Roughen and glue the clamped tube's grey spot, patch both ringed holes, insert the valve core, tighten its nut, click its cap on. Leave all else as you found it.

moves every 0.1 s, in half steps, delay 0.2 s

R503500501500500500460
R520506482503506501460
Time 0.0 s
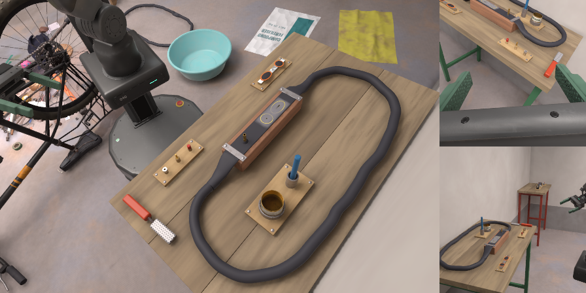C558 R381618361591538482493471405110e369529425

R546518449509514505460
R570528424514522506460
R579532411518530509460
R580536408520534510464
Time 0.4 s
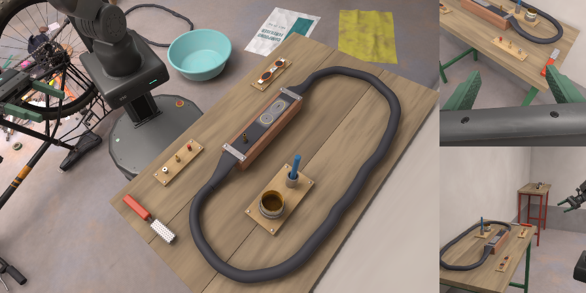C558 R388621354589540478488475404075e370530423

R578540409521538512500
R577544410521540512500
R577548412521540512500
R575556415521538512500
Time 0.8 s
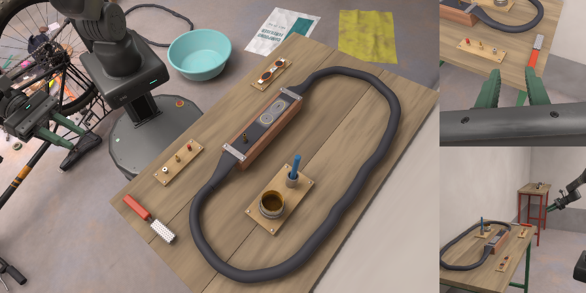C558 R405629334578551464465488407032e378530418

R572564419521536512500
R561566433518530509500
R548564452512522506500
R527546474506514504500
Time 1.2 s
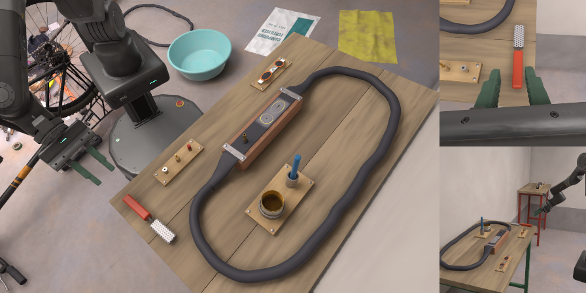C558 R420642316562564455443498418032e387534408

R511518490
hold
R499498503
hold
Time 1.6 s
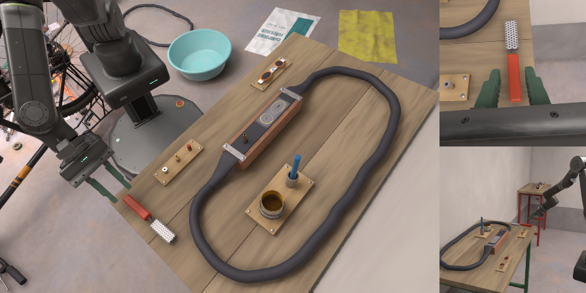C558 R425650311557567453436500423032e393539400

R507516497
R518538487498500501500
R526550481
R526546481
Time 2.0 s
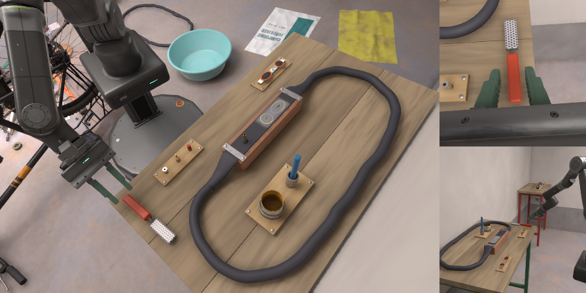C558 R426653310557567453436500423032e393540399

R524534484
R520526486
R516518488
R514514491
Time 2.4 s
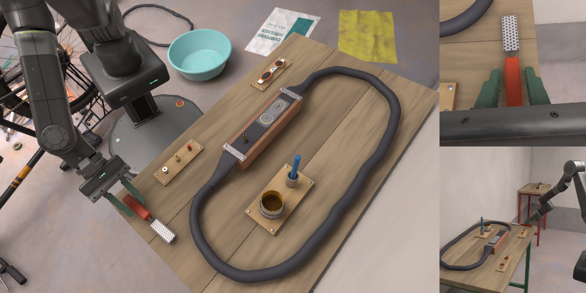C558 R432662306557567453436500423032e396546390

R509510496
hold
hold
R501496502
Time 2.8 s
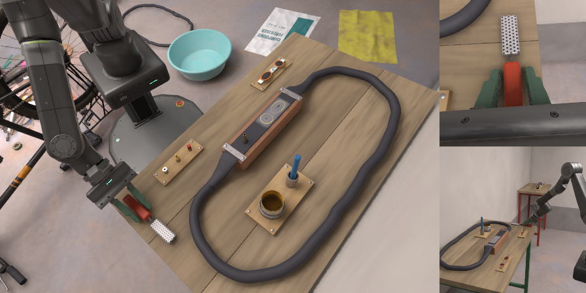C558 R434665303557567453436500423032e398549387

hold
R501498502500500500468
hold
hold
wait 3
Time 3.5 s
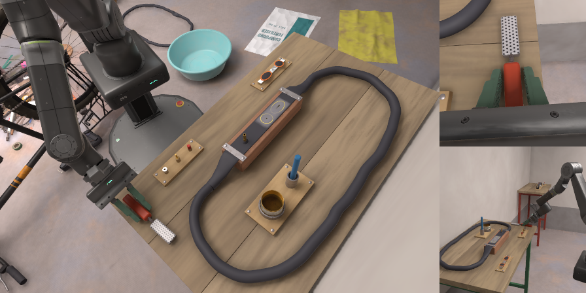C558 R434665303557567453436500423022e398549387

R501492502
R501470502
R503444505497500499500
R511424515492504497500
R526418527488510494500
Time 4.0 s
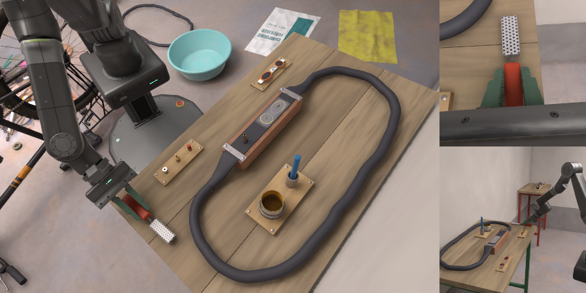C558 R434663303557567453436500423021e398548388

R548428548488512494500
R562442565490512494500
R571456575492512493500
R575468577495512494500
